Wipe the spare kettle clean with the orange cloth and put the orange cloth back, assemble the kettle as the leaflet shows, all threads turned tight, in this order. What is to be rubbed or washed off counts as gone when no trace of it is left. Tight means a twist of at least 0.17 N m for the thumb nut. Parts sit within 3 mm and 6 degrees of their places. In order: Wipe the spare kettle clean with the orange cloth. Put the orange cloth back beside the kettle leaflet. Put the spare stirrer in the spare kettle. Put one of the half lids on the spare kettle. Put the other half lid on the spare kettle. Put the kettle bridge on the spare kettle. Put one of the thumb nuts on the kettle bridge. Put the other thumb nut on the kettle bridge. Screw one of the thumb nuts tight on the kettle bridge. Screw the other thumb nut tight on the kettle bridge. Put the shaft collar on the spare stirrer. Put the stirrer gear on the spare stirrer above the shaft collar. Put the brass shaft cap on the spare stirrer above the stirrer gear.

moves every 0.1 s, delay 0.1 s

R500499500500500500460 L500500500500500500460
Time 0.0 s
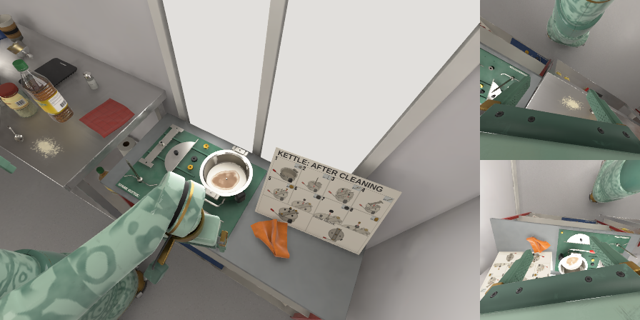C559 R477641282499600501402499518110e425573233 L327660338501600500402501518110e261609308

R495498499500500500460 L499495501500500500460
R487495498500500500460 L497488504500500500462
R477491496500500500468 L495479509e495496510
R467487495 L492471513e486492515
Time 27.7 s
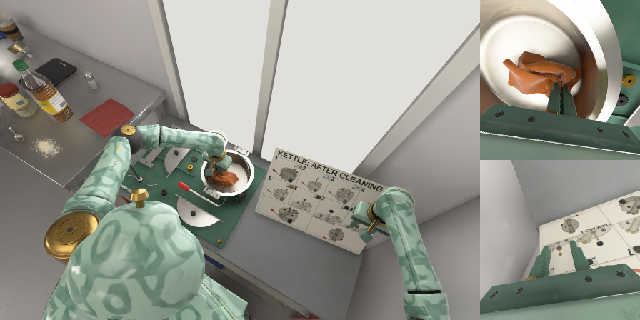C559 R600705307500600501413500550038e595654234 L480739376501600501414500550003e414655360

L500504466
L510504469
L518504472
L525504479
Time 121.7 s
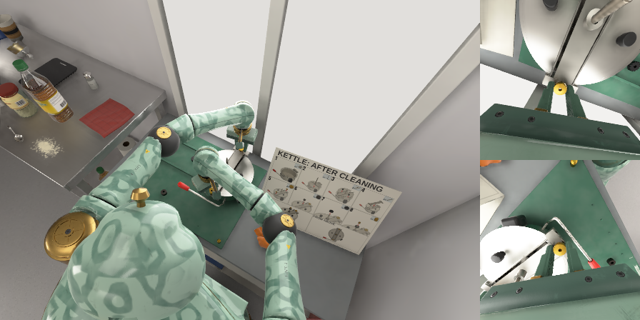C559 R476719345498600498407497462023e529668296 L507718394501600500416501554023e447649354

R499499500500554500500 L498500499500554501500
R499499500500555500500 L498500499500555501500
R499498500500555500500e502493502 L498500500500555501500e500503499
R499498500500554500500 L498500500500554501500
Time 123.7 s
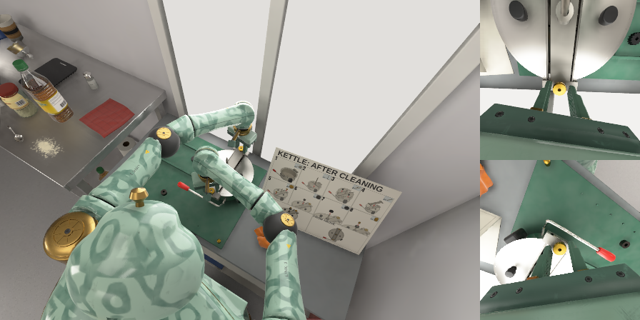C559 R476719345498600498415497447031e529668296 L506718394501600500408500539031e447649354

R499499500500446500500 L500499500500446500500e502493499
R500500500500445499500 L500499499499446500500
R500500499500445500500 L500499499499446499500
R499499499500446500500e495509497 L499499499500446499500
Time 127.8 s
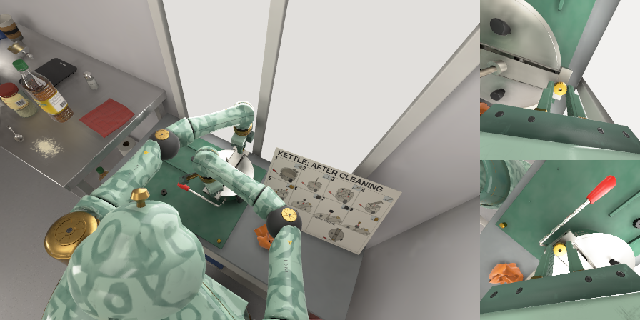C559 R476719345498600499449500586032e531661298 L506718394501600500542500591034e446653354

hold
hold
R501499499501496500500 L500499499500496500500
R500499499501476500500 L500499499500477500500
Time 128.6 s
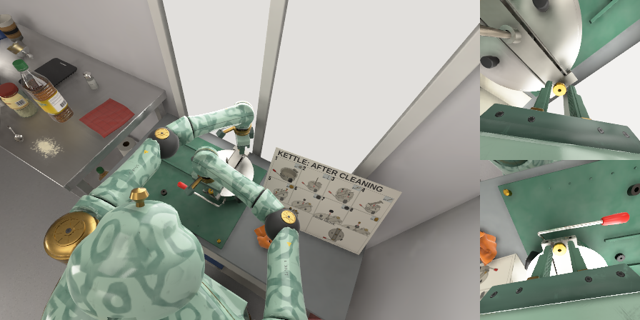C559 R476719345498600499401498517031e530666297 L506718394500600500457500590031e446651354

R500499499500446500500 L500499499500446500500
R500500499500446500500 L500499499500446499500
R500500500500446499500 L500500499500445499500e501493500
R499500500500446499500 L500499500499446499500
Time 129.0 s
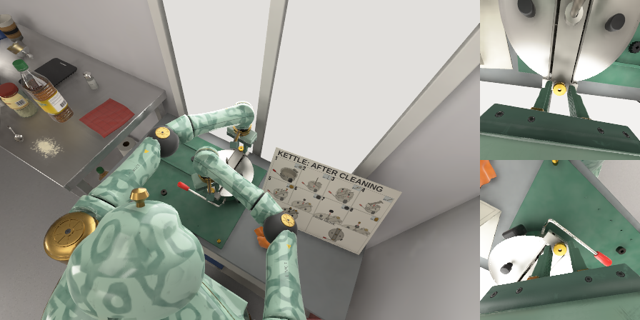C559 R476719345498600498415497447031e529669296 L506718394500600501408500538031e446649354

R499500499500446500500e496510497 L500498500499446500500
R500500499500446500500 L499500499500446500500
R500500499500446500500 L500500499500446500500
R499499499500446500500 L500499500500446499500e502492499
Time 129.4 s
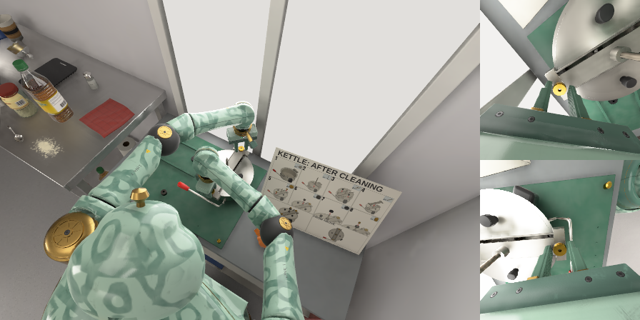C559 R476719345498600498493498400031e527672295 L506718394500600500414500448031e447647354

R500499499501450500500 L500499499500450499500
R501500500501469500500 L500498499500469500500
R500500500500489500500
L500500500500499500500
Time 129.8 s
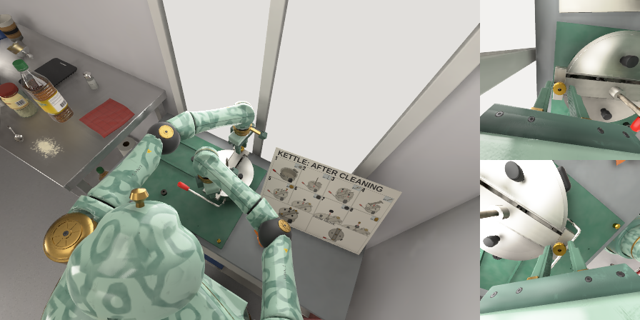C559 R476719345498600498531499405031e526674294 L506718394500600500440500420031e448645353

hold
R500500499
R500500499500500500487 L500499499500500500487
hold
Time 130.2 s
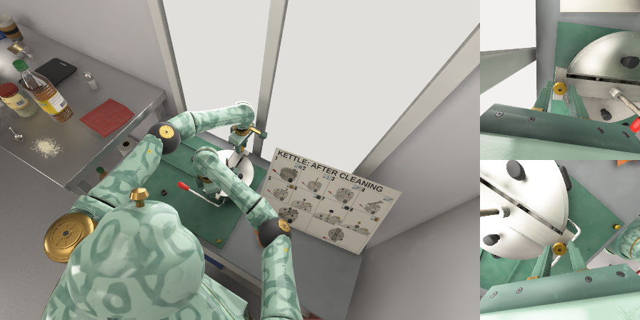C559 R476719345498600498531499405026e526674294 L506718394500600500440500420029e448645353

hold
hold
R500499500500504500500 L499499500500504500500
R500499500500524500492 L499499500500523500492
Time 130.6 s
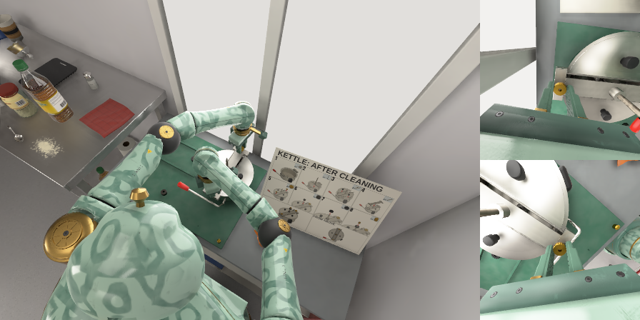C559 R476719345498600498529499404024e526674294 L506718394500600500438500422024e448645354

R500499500500544500500 L499499500500544500500
R500499500500552500500e502496501 L500499499500553500500
R500499500500554499500 L499499499500554500500
R500499500500555499500 L499499499500553500500
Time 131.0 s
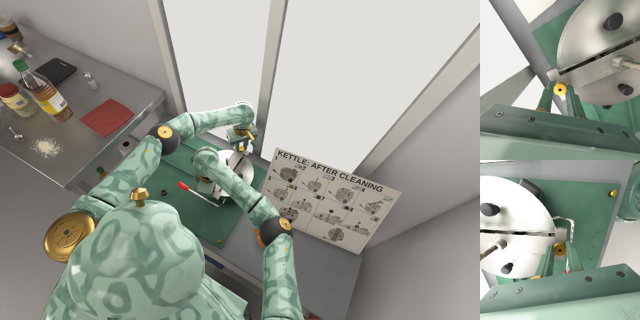C559 R476719345498600498457498410024e527672295 L506718394501600500401501485023e447648354

R500499499500554500500 L499499499501554500500e498502502
R500499499501554500500 L499499499501554500500
R499499500500554500500 L499499499500554501500
R499499500500554500500 L499499499500554501500
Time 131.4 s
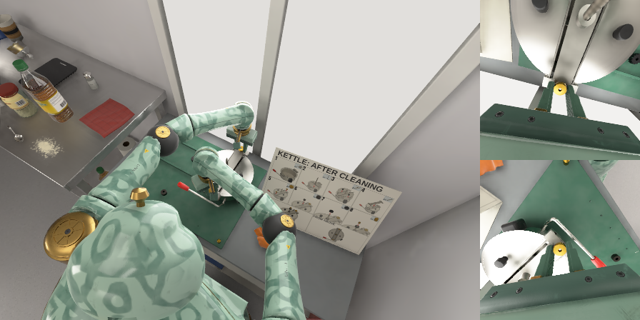C559 R476719345498600498404498472023e529668296 L506718394501600500422501562023e446650354

R499499500500554500500 L499499499500554501500
R499498500500554500500 L499499499500554501500e500502499
R499498500501554500500 L499499499501554500500
R499498500501554500500 L499499500501554500500
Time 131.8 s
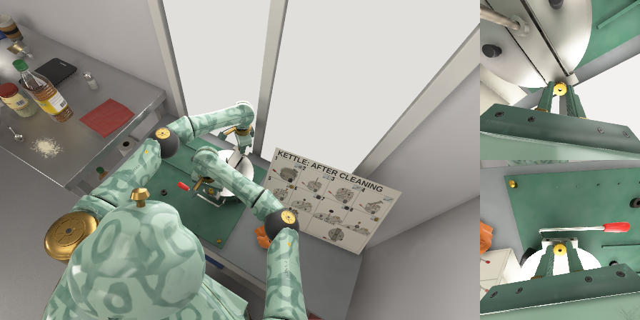C559 R476720345498600498414499552023e530664297 L506718394501600500493500600023e446652354

R499498500500551500500 L499499500500551501500
R499498500500531500500 L499499500500532501500
R499498500501511500510e500501500 L499499500501511500510
R499498500501502500507 L499499500501501500507
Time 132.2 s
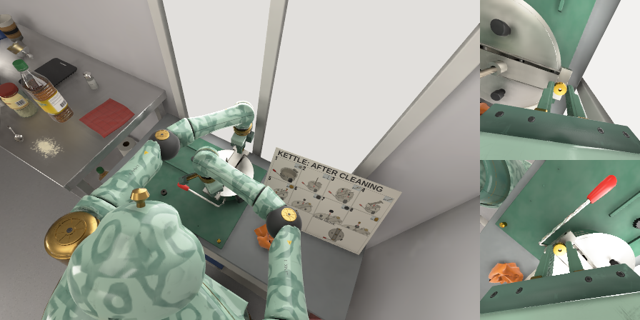C559 R476719345498600499449500586033e531662298 L506718394501600500542500591033e446653354

hold
hold
R500500499500496500500 L500499499500496500500
R500500499500477500500 L500499499500477500500
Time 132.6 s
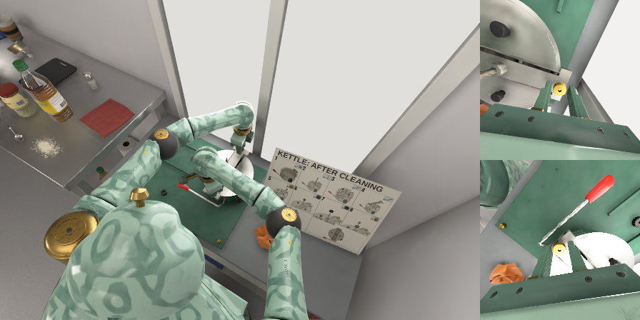C559 R476719345498600499447500585030e531662297 L506718394500600500539500592030e446653354

R500500499500456500500 L500499500500456500500e501494499
R500500499500447500500 L500499499500447499500
R500499500500446500500 L500499499500446499500
R500500499500446499500 L499500500499446500500
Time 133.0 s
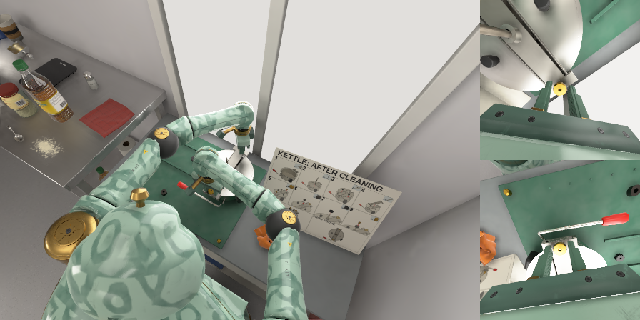C559 R476719345497600499404498527030e530665297 L506718394501600501466500594030e446651354

R500500499500446499500 L500500500499446500500e504494498
R500500500500446500500 L501499499500446499500
R500499500500446500500e495510497 L500499499500446499500
R499500499500446499500 L499499499499446500500
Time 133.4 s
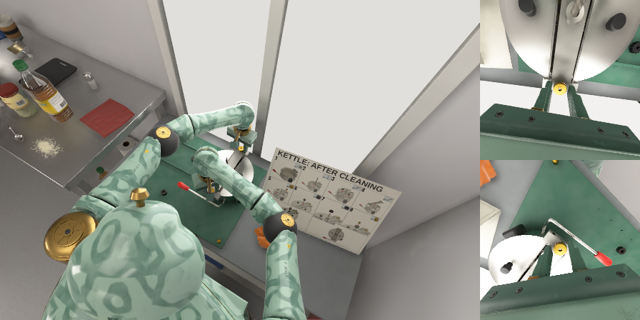C559 R476719345498600498415497447030e529669295 L506718394501600500408500538030e446649354

R499500499500446499500 L500499499499446500500
R500500499500446500500 L500499499500446500500
R500499500500446500500 L500499500500446500500e501493499
R500499499500446500500 L500499499500446499500
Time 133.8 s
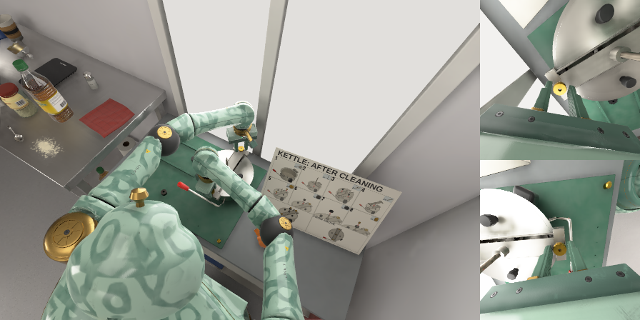C559 R476719345498600498482498402030e527672295 L506718394500600500409500458030e448647354

R500500499500449500500 L500499499500450499500
R500500500501469500500 L499499500500469500500
R500500499500490500500
R500499499500499500500 L500500500500499500500
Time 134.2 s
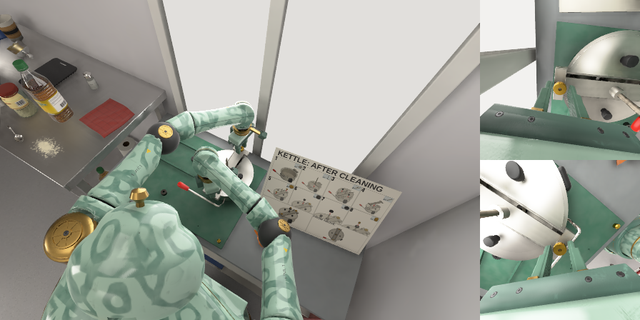C559 R476719345498600498531499405030e526674294 L506718394500600500440500420030e448645354

hold
L500499499
R500500500
hold
hold
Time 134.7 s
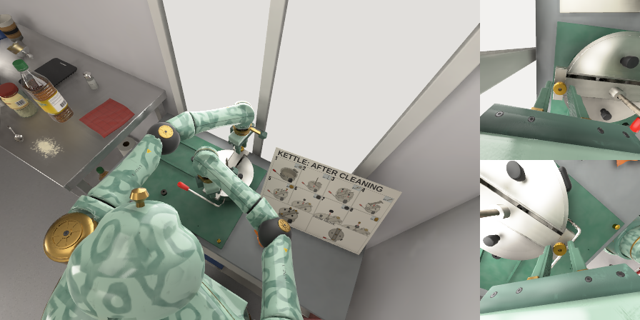C559 R476719345498600498531499405030e526674294 L506718394500600500439500420030e448645354

L500500499
R499500500500500500487 L500501499500500500487
L499501499
hold
hold
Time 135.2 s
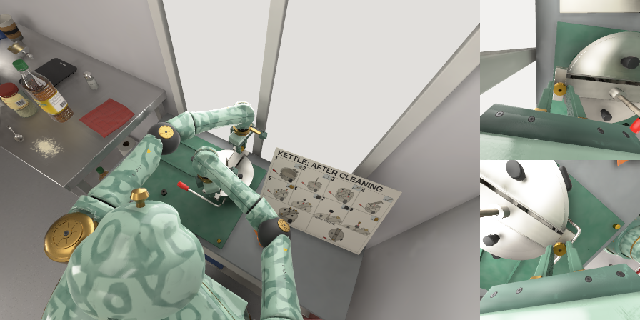C559 R475719345498600498531499405024e526674294 L506719394501600500440500420024e448646354

R500500500500504500500 L499500499500504500500
R500500500500523500492e500500500 L499500499500523500492
R500500500500544500500 L499500499500543500500
R500500500500553500500 L499500499500553500500e499503500
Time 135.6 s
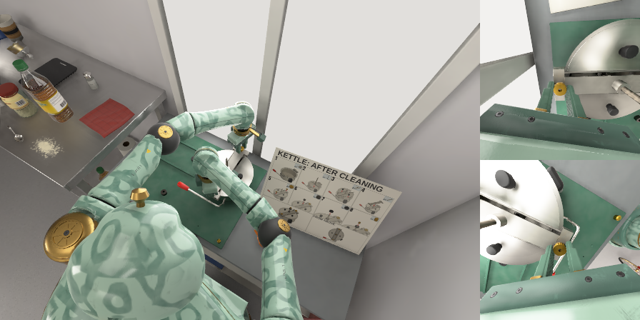C559 R475719345498600498497498400024e526673294 L506719394501600500416501445024e447647354

R500499500500554500500 L499500499500555501500
R500499500500555500500 L499500499501555501500
R500499500500555499500 L499500499500555500500
R500499500500554500500 L499500499500555501500
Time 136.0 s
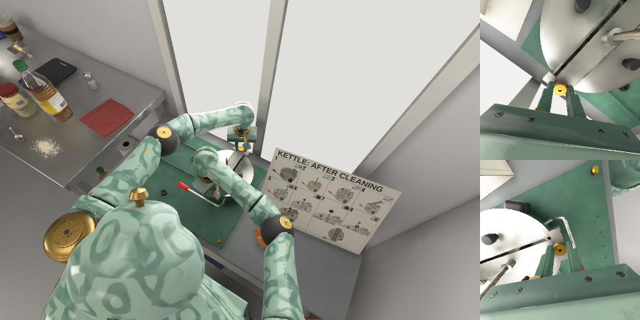C559 R475719345498600498417497444024e528670295 L506719394501600500406501535024e447649354

R500499500500554500500 L499500499500554501500
R500499500500554500500e502495502 L499500499500554501500e499503501
R500499500500554500500 L499500499500555500500
R500499500500554500500 L499500499500555501500
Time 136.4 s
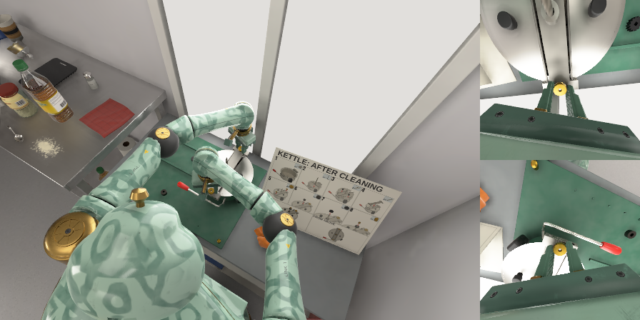C559 R476720345498600498401498513024e529667296 L506719394501600500454500589024e446651354

R499499500500554500500 L499500499501554501500
R499499500500554500500 L499500499501554500500e498502501
R499499500500551500500 L499500499500551500500
R499499500501531500500 L499500499500531501500
